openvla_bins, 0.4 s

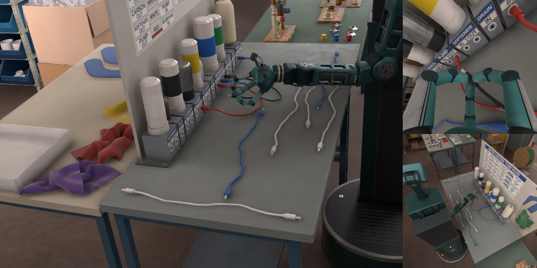R 117 -133 1761, -80 49 36, 60 59 54, 12, tips 0 -13 137, 13 7 137, -13 7 138. Base. Camera 850, -12 -86 -50

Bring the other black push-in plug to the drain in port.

125 121 140 138 152 135 0 128 128 128 127 127 126 129 127 126 128 128 128
